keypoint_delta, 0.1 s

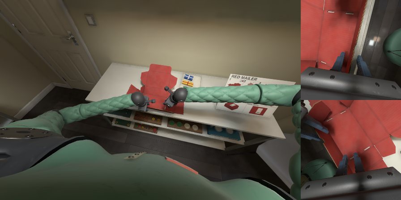R 119 656 444, -31 89 35, 55 -13 82, 19. L -23 700 429, 28 92 27, -21 34 -92, 37. Base. Head 12 54. Camera 760, 0 82 58, 100 0 0

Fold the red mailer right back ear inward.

R535502544498498500506510481 L507525507503495515496504488 B500500500 E500499
